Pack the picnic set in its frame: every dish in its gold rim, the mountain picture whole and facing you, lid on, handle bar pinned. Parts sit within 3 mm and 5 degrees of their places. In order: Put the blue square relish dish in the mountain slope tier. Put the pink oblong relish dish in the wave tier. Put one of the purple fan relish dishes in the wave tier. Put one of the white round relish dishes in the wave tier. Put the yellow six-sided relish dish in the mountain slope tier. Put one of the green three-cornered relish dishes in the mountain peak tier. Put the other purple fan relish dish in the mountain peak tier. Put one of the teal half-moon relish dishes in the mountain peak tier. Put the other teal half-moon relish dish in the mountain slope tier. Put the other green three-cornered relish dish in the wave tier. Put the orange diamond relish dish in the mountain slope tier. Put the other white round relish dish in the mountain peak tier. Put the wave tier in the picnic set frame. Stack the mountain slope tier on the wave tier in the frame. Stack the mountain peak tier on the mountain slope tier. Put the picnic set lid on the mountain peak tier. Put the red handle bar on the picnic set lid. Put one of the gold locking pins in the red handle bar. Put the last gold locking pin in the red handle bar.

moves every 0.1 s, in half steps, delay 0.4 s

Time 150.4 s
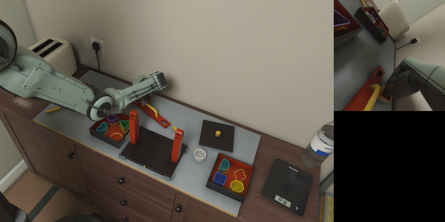C546 R488739502520593530423495564000t520549649i522567650m508552589r487548580e452659406

R571454434500508500500t502512496m500500496r500500497
R577464429498508499500m500500496r500501497
R580470428498508499500
R580474428497508501500m500500497r500501497
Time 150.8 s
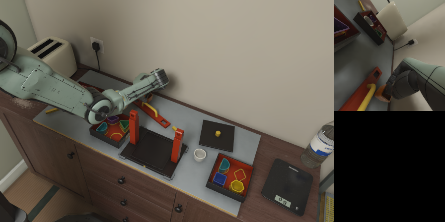C546 R492731498520593530424495565000t519550648i522566650m508553583r487548574e452661401

R580476428497510501500
R581476426500510500500m500501498r500501498
R581478426500510500500
R580480423498510499500m500501499r500502499
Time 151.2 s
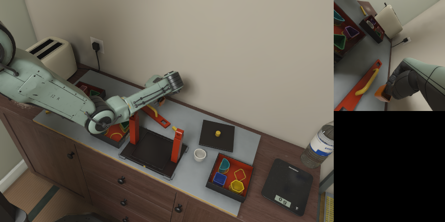C546 R509723483522593529428496569000t519550648i522566650m508553579r487549571e457662394

R578486422498510499500
R579488425498510499500
R579490425498510499500
R578494422498512499500
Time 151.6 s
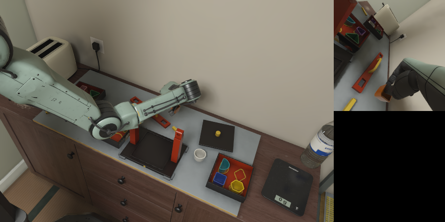C546 R527718466523593527433495574000t519550648i522566650m508554576r487551568e464660388

R576496421500512500500
R576498421500512500500
R576502421498512499500
R574502425498510499500
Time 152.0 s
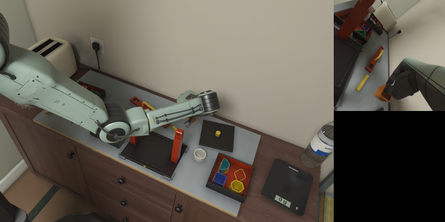C546 R544716449526593525439496579000t519550648i522566650m508554576r487552568e473656382

R559502439498508499500
R541502456498508499500
R520502477
hold
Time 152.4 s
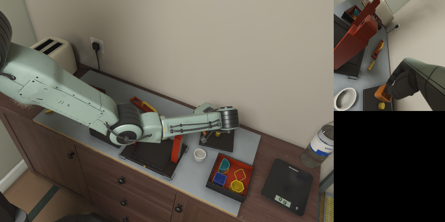C546 R561716432527593523446495584000t519550648i522566650m508554576r487552568e485647376

hold
hold
hold
hold
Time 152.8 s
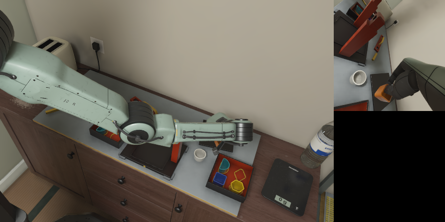C546 R569716423528594521450495586000t519550648i522566650m508554576r487552568e490643373

R502498501
R501498503
hold
hold
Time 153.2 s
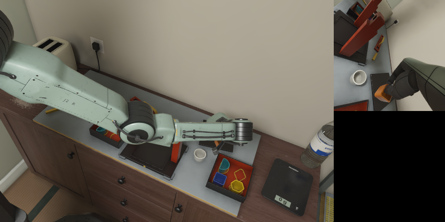C546 R569716424529594521450496586000t519550648i522566650m508554576r487552568e489643373

hold
hold
hold
R500498500
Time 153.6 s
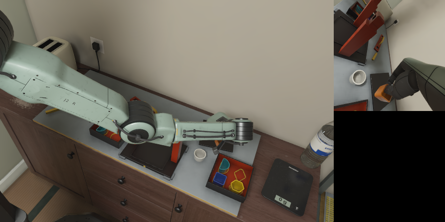C546 R569716424529594521450496586000t519550648i522566650m508554576r487552568e490643374

Re498514499
Re497524498
Re494530499
Re495530497
Re497534498
Re497536498
Re497538498
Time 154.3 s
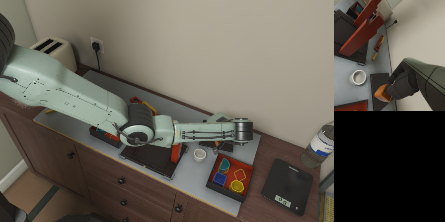C546 R569716424529593521450496587000t519550648i522566650m508554576r487552568e489647374

R500498500e498540499
Re498542499
Re500542500
Re503540499
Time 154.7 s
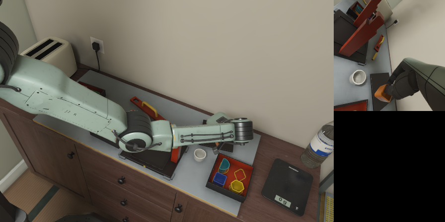C546 R569716424529594521450496587000t519550648i522566650m508554576r487552568e488655373

Re503538499
Re503536499
Re504536500
Re504536500
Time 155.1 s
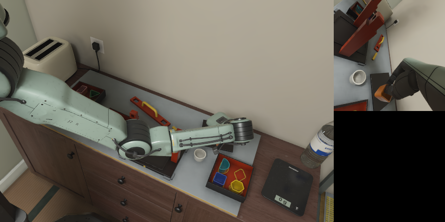C546 R569716424529594521450496587000t519550648i522566650m508554576r487552568e487662373

Re504536500
Re506534501
Re506534501
Re507534499
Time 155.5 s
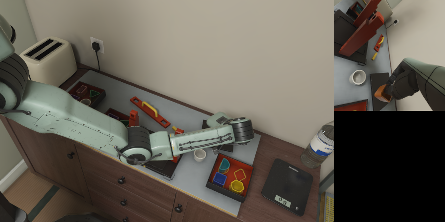C546 R569716424529593521450496587000t519550648i522566650m508554576r487552568e488673373

Re509532500
Re509530500
Re509528500
Re506522501
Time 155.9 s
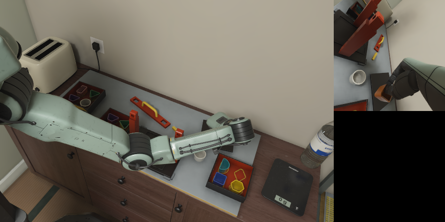C546 R569716424529593521450496587000t519550648i522566650m508554576r487552568e490681374

Rt503512496e504518500
R500502500e504514500
Re504512500
hold
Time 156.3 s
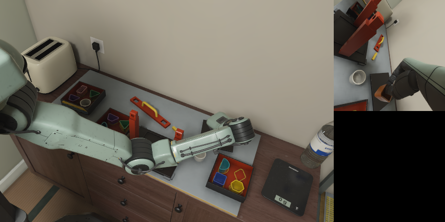C546 R569716424529593521450496587000t519550648i522566650m508554576r487552568e491687374

Re503506499
hold
hold
hold
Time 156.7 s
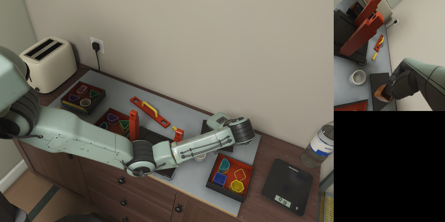C546 R569716424529594521450496587000t520550649i522566650m508554576r487552568e492689374

hold
R514504483500502500500
R535504462500504500500
R557506440502508501500
R572510426503510499500
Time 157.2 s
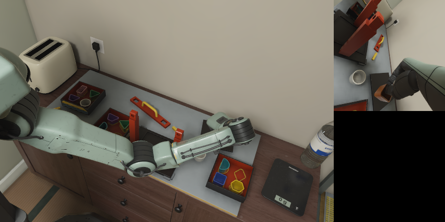C546 R569716424529594521450496587000t520550649i522566650m508554576r487552568e492690374

R571516423501512498500
R567520430498512499500
R550528448498508499500
R529536468499504497500
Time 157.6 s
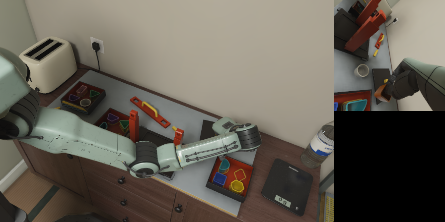C546 R578717414529594520454495589000t520550649i522566650m508554576r487552568e499682368

R512532486
R504514497
hold
R500498500
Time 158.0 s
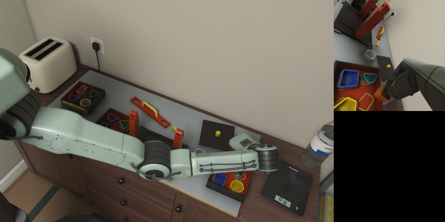C546 R591723401530594519460495591000t520550649i522566650m508554576r487552568e505672362

hold
R501510498497498498500
R502526497495496497500
R501538498495496497500
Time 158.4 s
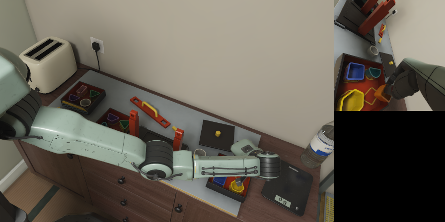C546 R592726400531593518460495592000t520550649i522566650m508554576r487552568e505672362

R500542500
R500538500
R499524497
R498512499
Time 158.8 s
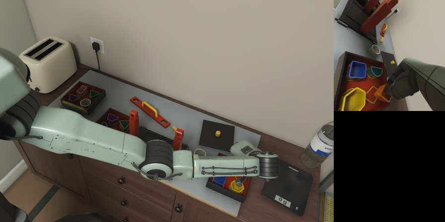C546 R592730399532593517458498591000t520550649i522566650m508554576r487552568e506671362

hold
hold
hold
Rt502511496i502489496
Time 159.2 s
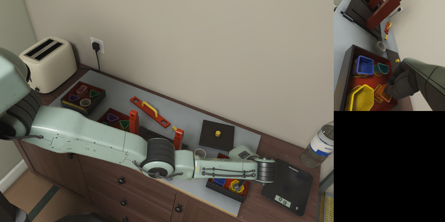C546 R592737399532593516458499591000t520550649i522566650m508554576r487552568e506670362

Rt501505498i501495498
Rt500499500i500501500
hold
Rt500499500
Ri500501500
Rt500498500i499502500
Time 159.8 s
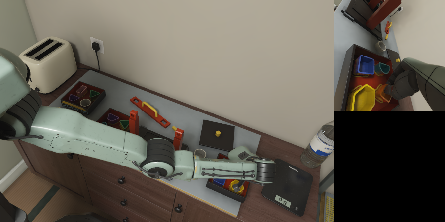C546 R592737399532593516458499591000t520549648i522567650m508554576r487552568e506670362

Rt500493500i499506500m500499502r500499502
Rt500493500m500501505r500498506
Ri500503500m500500506r500497508
Ri500499500m500499504r500498508
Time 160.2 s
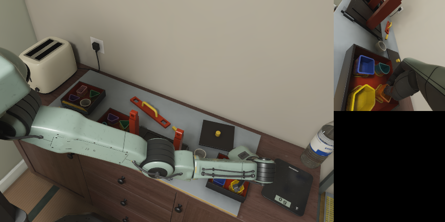C546 R592737399532593516458499591000t520547649i522568650m508554576r487552568e506670362

Ri500499500m500497506r500499506
Rm499499506
Rm499500506
Rm500500503r500500501
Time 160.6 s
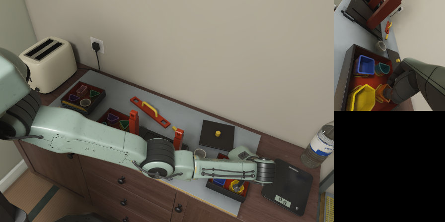C546 R592737399532593516458499591004t519541649i521574650m508554581r487550573e506670362

Rt500499500i500501500m500500502
R500486500t500496500i500503500
R500468500
R493458505499502502500
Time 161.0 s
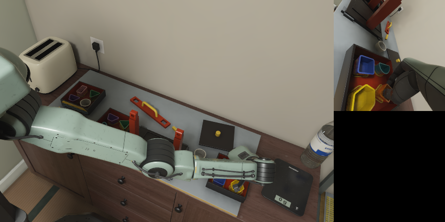C546 R592737399532593516458499591003t520540649i521572650m508552588r487549579e506670362

R479458513498506503500
R471460518497508505500
R460472526495512509500
R451486534493518512500
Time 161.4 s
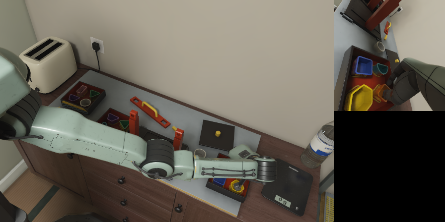C546 R592732399532593516458499591007t519537649i521575650m508552590r487548580e505673363

R443496539494520515500
R436496544493522517500
R426498550494526519500
R423502551494528519500
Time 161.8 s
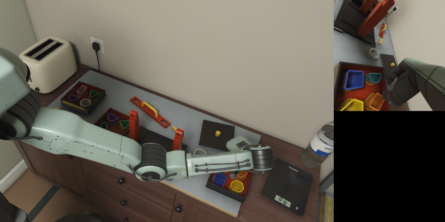C546 R585725403529595510466500594008t519537649i521575650m508552590r487548580e498684366

R424504549495528520500
R425512547495526520500
R433524542497524517500
R458534527500516512500
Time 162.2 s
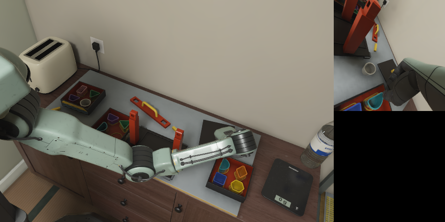C546 R570724413518598501484502599008t519536649i521575650m508552590r487548580e488695372

R482538511501506507500
R496524503
hold
R500500500
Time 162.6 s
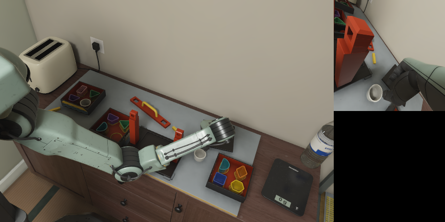C546 R554728422505600496502504600008t519537649i521575650m508552590r487548580e478703376

hold
R500502500t500502500i500498500
R500514500t500505500i500495500
R498526499t500505500i500495500
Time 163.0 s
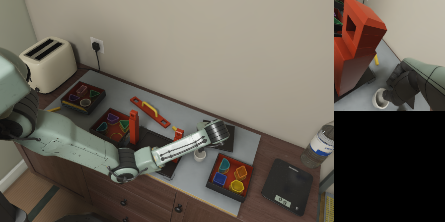C546 R553732423502600496503504600008t519536649i521575650m508552590r487548580e477704376

R498528499501500498500t500505500i500495500
R498524499t500504500i501495500
R500516500t500504500i501495500
R500508500t500504500i501494500
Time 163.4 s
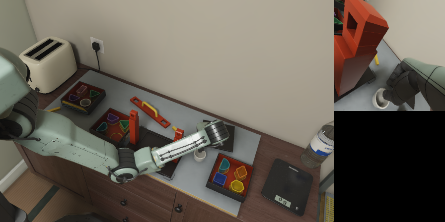C546 R553735423502600496503504600003t519539649i521572650m508552590r487548580e476705376

Rt500504500i500495500
Rt500501500
Rt500504499i501494498m500500499r500500499
Rt501509496i502491496m500500496r500500496
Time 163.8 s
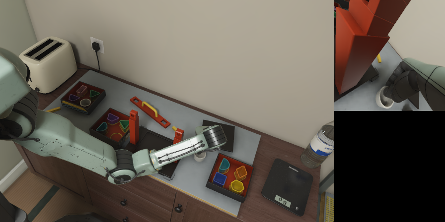C546 R553739423503600496503504600000t520544649i522566651m508552590r487548580e475706375

R500498500t502514495i502489495
R499482502i502492496m500500496r500500496
R494464503i501493497m500500496r500500497
R469452515m500500496r500500497
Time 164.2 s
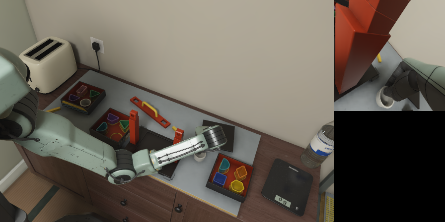C546 R553739423503600496503504600000t519544649i522562650m508552589r487549579e475706375

R442446529m500500496r500500497
R422452541m500500496r500501497
R412464547500502500500
R408474549500506500500i501494497m500500497r500501497
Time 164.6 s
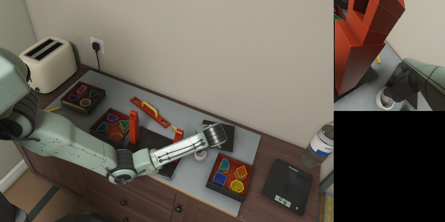C546 R551734423503600496503503600000t519544649i523560650m508552583r487549574e475706376

R408478549501510503500
R407482551501512503500i501494497m500501498r500501498
R407486551502512501500
R406490548502512501500i501494497m500501498r499502499
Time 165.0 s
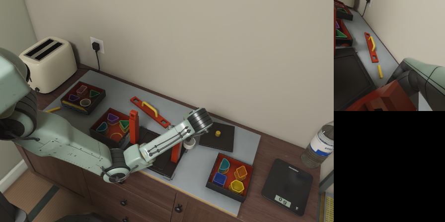C546 R534724433504600496505503600000t519544649i523560650m508552579r487550571e465712380

R404490545500512500500
R401492541500514500500
R402492536502512501500
R400494527501510503500
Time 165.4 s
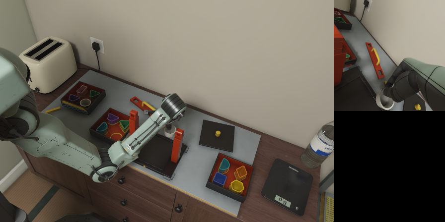C546 R514721444504600497514503599000t519544649i523560650m508553577r487551568e452717383

R397498516499508502500
R397502495499502502500
R399506475501494503500
R409512458499486502500
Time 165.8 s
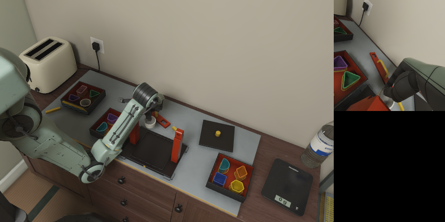C546 R492719452504600497524502597000t519544649i523560650m508554575r486552568e439721383

R424518448498482503500
R452530459498484503500
R478538478498490503500
R494526494
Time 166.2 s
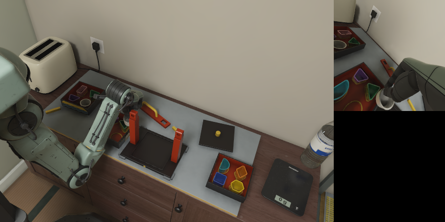C546 R469720450504600497523502597000t519544649i523560650m508554575r486552568e426725375

hold
R501502498
hold
R500502500t503515495i501495497
